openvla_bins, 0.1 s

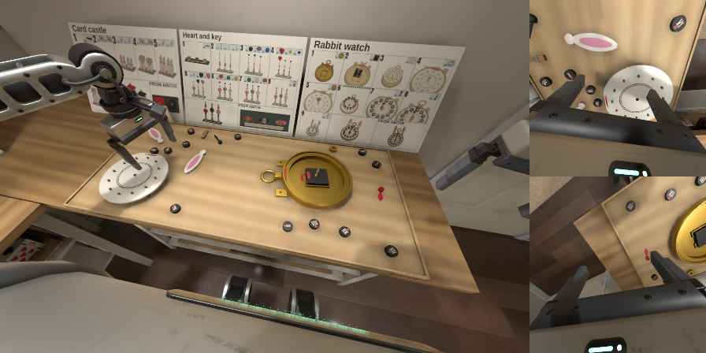R 375 32 300, 0 60 80, -90 -36 26, 110. L -300 -71 483, 0 60 80, -48 70 -53, 110. Base. Head 10 53. Camera 439, 0 -60 -80

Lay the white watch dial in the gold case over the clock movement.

128 128 128 128 128 128 255 107 129 131 128 143 147 255 128 128 128 128 128
